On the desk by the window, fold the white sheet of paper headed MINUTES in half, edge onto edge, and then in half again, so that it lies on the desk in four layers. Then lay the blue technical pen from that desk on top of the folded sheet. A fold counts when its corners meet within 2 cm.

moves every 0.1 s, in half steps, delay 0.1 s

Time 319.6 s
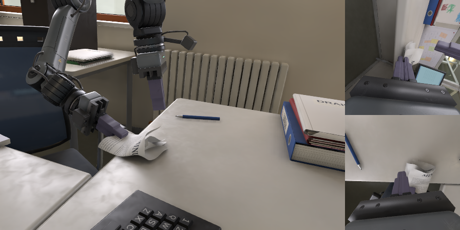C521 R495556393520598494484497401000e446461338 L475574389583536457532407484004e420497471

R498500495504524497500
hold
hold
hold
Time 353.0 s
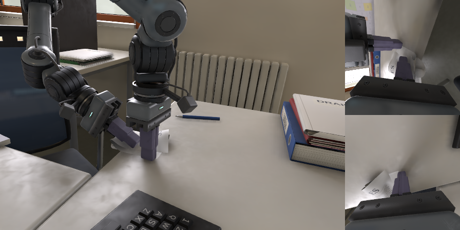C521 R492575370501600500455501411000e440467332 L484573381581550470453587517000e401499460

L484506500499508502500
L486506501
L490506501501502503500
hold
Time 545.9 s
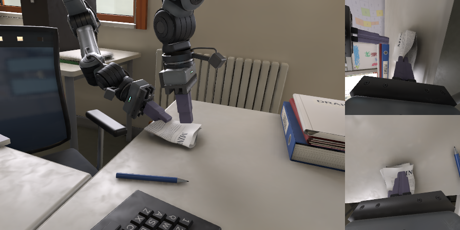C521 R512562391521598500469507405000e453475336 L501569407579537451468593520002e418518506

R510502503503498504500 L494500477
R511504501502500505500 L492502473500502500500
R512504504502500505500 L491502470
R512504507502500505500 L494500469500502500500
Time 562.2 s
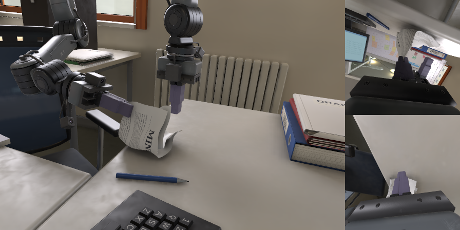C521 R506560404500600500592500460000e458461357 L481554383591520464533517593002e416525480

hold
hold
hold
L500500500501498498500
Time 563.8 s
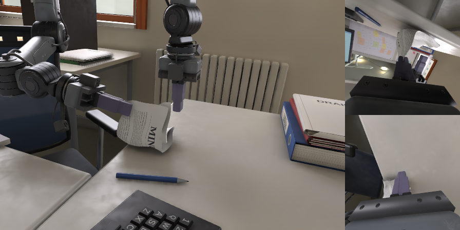C521 R507560407503600502595498469000e458461358 L480554386597520483513516598002e403528469

R501500503 L498500504500490500500e476498478
R501498503501498498500 L498500504500492500500e475498484
R500498504501498498500 Le480498487
L499500502500498500500
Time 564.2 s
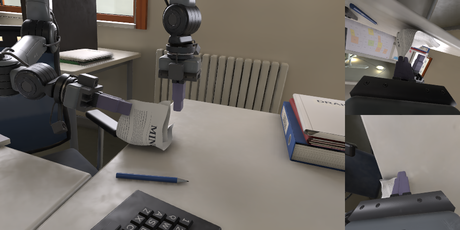C521 R507560407504600503596497472000e458460357 L480555387597520490507516598002e397527464

hold
hold
hold
hold
R496502495
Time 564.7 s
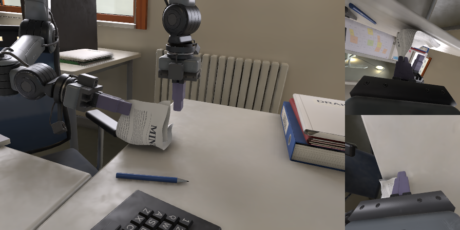C521 R507560407504600503596497472000e458460357 L479555387597520491506516598002e396527463

R494506490
R491510486
R490514485499500502500
R491520486
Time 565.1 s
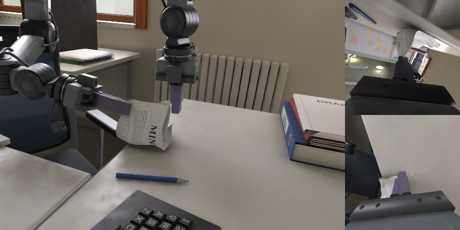C521 R506562405504600503596497472000e458461354 L480554387597520490506516598002e396527463

R494526490499500502500
R497528494
R496528498499498502500
R496528498
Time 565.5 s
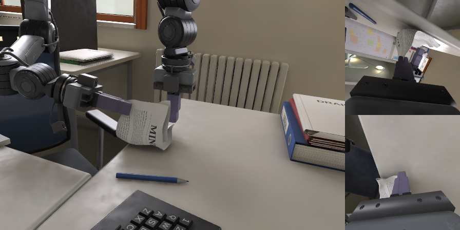C521 R505567403503600502596498472000e458464354 L480554387597520491506516598002e396527463

R498528499
R501526498499502502500
R500524500
R501520503
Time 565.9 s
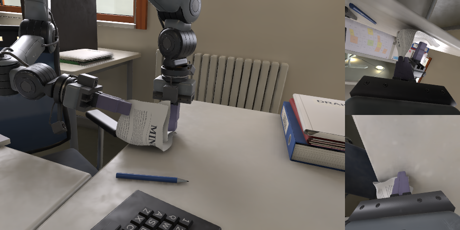C521 R504573403502600501596499472000e457468357 L479554387597520491506516598002e396527463

R500514500
R500508500
hold
hold
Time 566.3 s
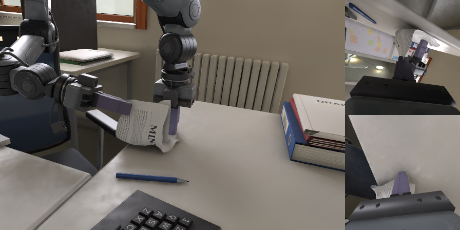C521 R504575403501600501596499472000e456469360 L480554387597520491506516598002e396527463

hold
L500500500
L500502500
Re497498510 Le498488495
R500508500e493494517 Le498478495
Re490494519 Le499470493
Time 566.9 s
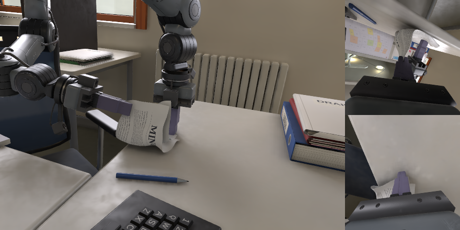C521 R504575403501600501596499472000e456469361 L480554387598520491506516598002e396526463

Re486496522 Le499468490
Re484494525 Le499464490
Re483494527 Le499466490
Re484496525 L499500502e500472491
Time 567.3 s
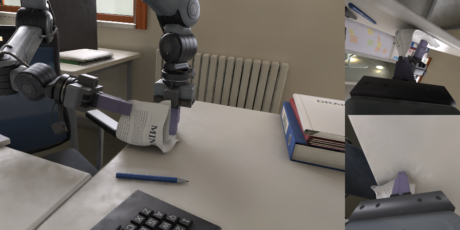C521 R505575403501600501596499472000e453466366 L480555387598520491506516598002e396519461

R498506499e487500520 Le499478493
hold
hold
hold
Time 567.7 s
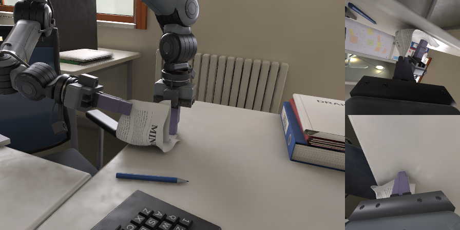C521 R505575403501600501596499472000e451465370 L480555387597520491506516598002e395514460

hold
L498500499500500500512
hold
hold
hold
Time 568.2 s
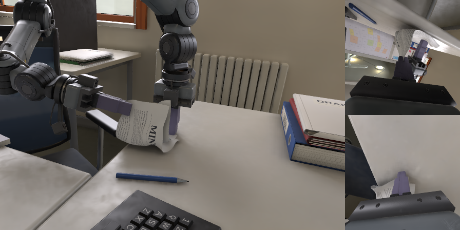C521 R505575403501600501596499472000e451465369 L480555387597520491506516598002e395514459

hold
hold
L500498500500500500512
hold
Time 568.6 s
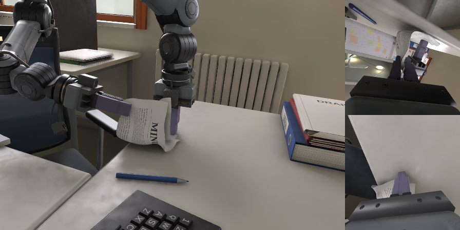C521 R505575403501600501596499472000e451465369 L480555387597520491506516598021e395514459

hold
hold
hold
L495500502
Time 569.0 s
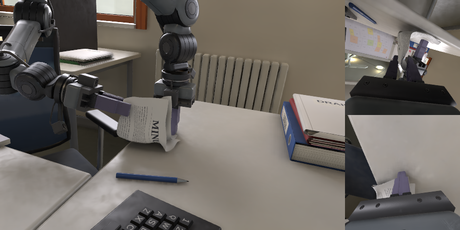C521 R505575403501600501596499472000e451465369 L480554387597520491506516598026e395514460

L487498502
L480496503
L474496502e476498503
L467494503e461496501
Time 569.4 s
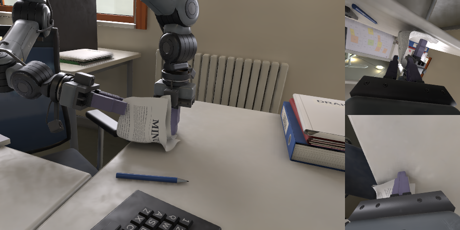C521 R505575403501600501596499472000e451465369 L477554387598520491506516598026e394514460

L462492502e453496502
L460492503e453494502
L460492503e453492502
L461492504e453492502
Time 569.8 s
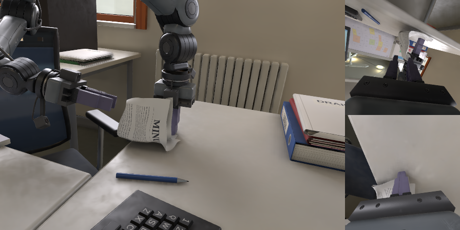C521 R505575403501600501596499472000e451465370 L469552388597520491506516599026e385513461

L463494505503500499503
L473506513519506494500
L484516521537512490504e488498523
L495520527547512489500e493500526
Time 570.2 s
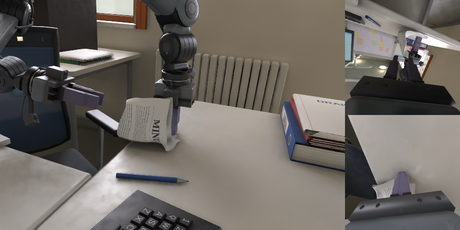C521 R505575403502600501596499472000e451465369 L462552390598519489510506599026e378512463

L497520526547512489500
L502522526547512489500
L504522527548512487504
L506522526546512486500
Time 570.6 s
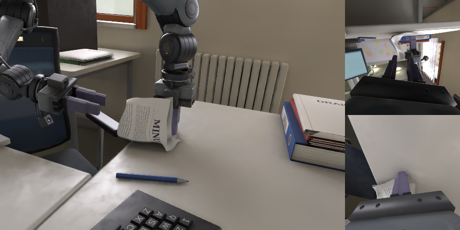C521 R505575403502600501596499472000e451465369 L462557396598515486518469593034e378513469

L507522524546510486500
L507524524546510486500
L510522524546510486504
L514520525546508486500e513502514
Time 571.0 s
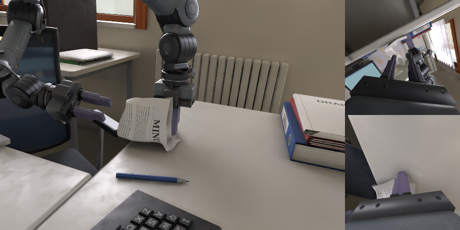C521 R505575403502600501596499472000e451465369 L464562402598510482520437575038e383514473

L513522523546508486500e509500509
L512524520546508486500
L515522522547508484503
L519520519545508484500
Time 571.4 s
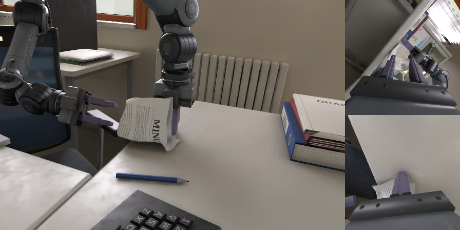C521 R505575403502600501596499472000e451465369 L467567406598506479515413546041e386514475

L518520517545506484500
L521518511543504484500
L521516507539504487504
L519512503531504489500
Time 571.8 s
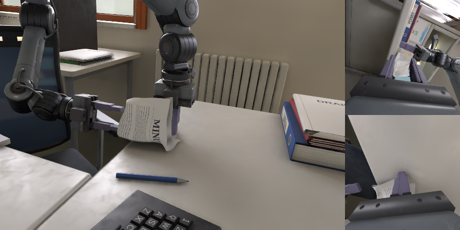C521 R505575403502600501596499472000e451465369 L471571410597501476505401514045e391515475

L513508500523502492500e505500491
L507504499512502495500e497500494
hold
hold
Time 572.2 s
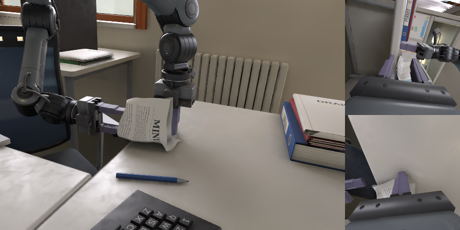C521 R505575403501600501596499472000e451465370 L474572410597500474500400500045e393515473

hold
L504500497500500500485
L512502495
L520504493
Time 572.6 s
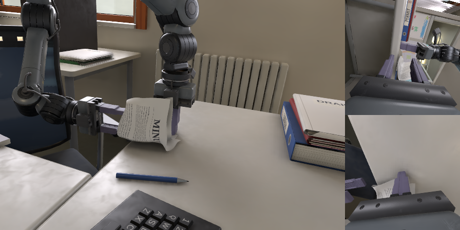C521 R505575403502600501596499472000e451465370 L475572410596500474500400500045e394515473

L524506493
L521504491
L515502494
L505502498
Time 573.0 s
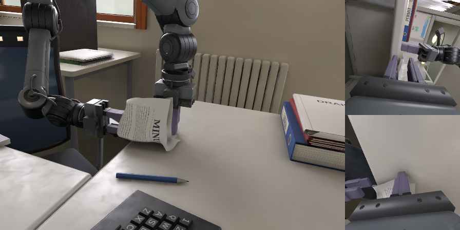C521 R505575403501600501596499472000e451465370 L479573408596499474499400500030e396515470

hold
hold
L500500500500500500470
hold
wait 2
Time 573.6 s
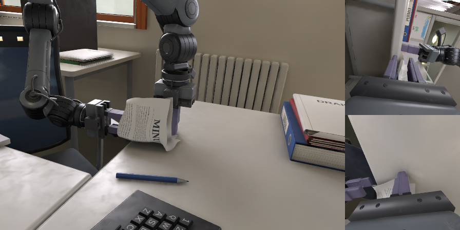C521 R505575403501600501596499472000e451465370 L480573408596500474500400500025e397515469

hold
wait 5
L498500499500500500530
hold
hold
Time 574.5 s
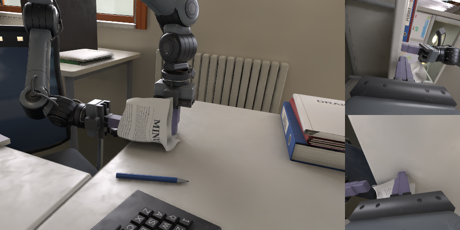C521 R505575403501600501596499472000e451465370 L480573408596500474499400500000e397515469

hold
hold
hold
L503500499
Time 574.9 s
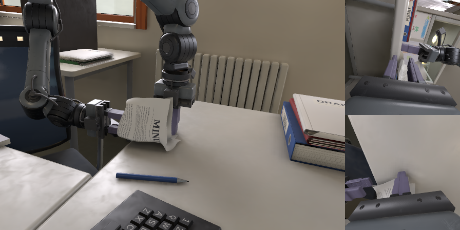C521 R505575403501600501596499472000e451465370 L480573408596500474499400500030e397515469

L505500498
L505500498500500500470
L503500499
hold
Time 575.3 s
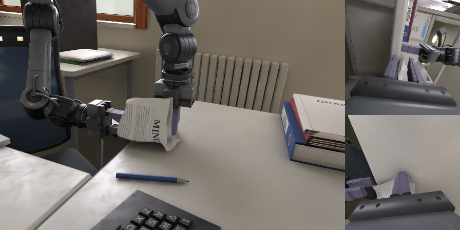C521 R505575403501600501596499472000e451465370 L481573408596500474499400500030e397515469

hold
hold
hold
hold
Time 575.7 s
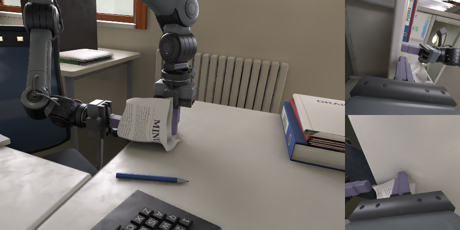C521 R505575403501600501596499472000e451465370 L481573408596500474499400500000e397515469

hold
hold
hold
L500502500500500500530
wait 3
L498500499
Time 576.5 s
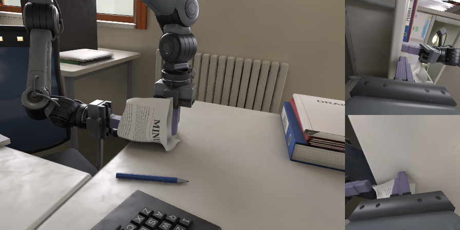C521 R505575403501600501596499472000e451465370 L481574408596500474499400500000e398515468

hold
hold
hold
L501500498
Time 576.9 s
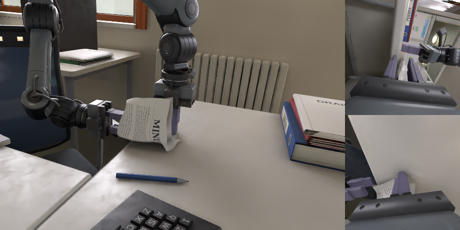C521 R505575403501600501596499472000e451465370 L481574408596500474499400500030e398515468

L506500497
L508500498500500500470
hold
hold
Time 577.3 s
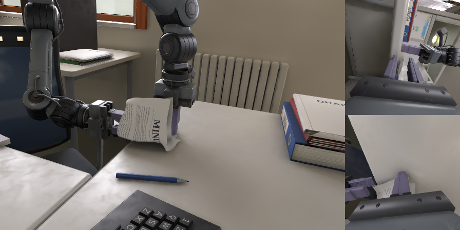C521 R505575403501600501596499472000e451465370 L483573407596499474499400500030e398515468

hold
hold
hold
hold
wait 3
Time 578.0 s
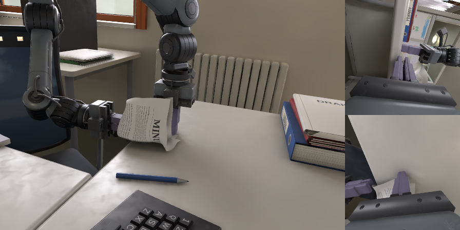C521 R505575403501600501596499472000e451465370 L482574407596500474499400500000e398515468

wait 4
R500506496
R502506492
R506506485
R507506479
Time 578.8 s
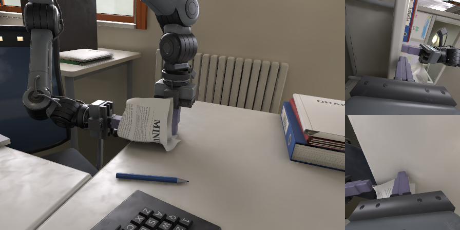C521 R505575403501600501596499472000e451465369 L482574407596500474499400500000e398515468

R508506477
R508506477
R508506477
R507506479
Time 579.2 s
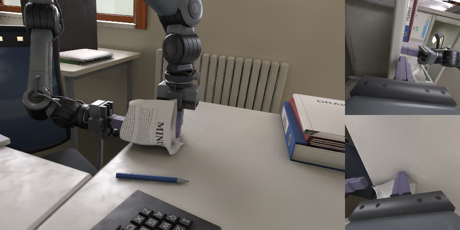C521 R507575399502600501596499472000e451465368 L482574407596500474499400500000e398515468

R505506482
R503506486
hold
R500506496
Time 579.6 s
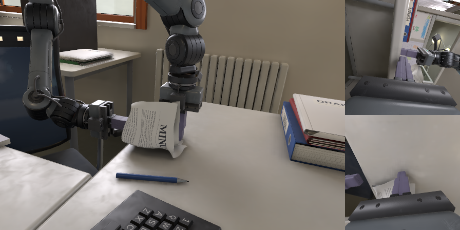C521 R509575396502600501596499472000e451465367 L482574407596500474499400500000e398515468

hold
hold
hold
R498498499
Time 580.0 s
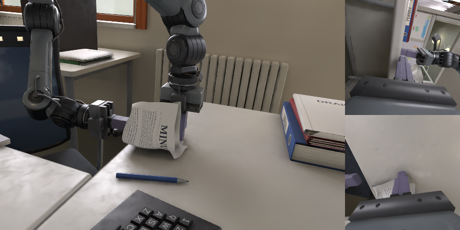C521 R509575395501600501596499472000e451465368 L482574407596500474499400500000e398515468

R498490499499500502500
R499480502497500501500
R499470506497500501500
R497466505497502501500
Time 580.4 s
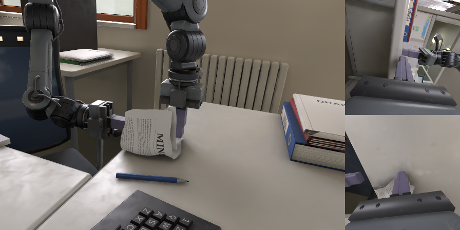C521 R508572396501600500596499472000e452464366 L482574407596500474499400500000e398515468

R493466505
R488466509497502501500
R484468509496502503500
R477474513
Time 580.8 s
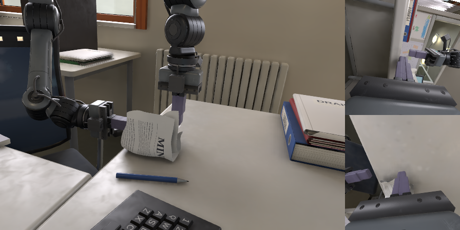C521 R507565397500600498596499471000e455458361 L482574407596500474499400500000e398515468

R472480510499502502500
R467488510496502503500
R470494509
R476496510499500502500
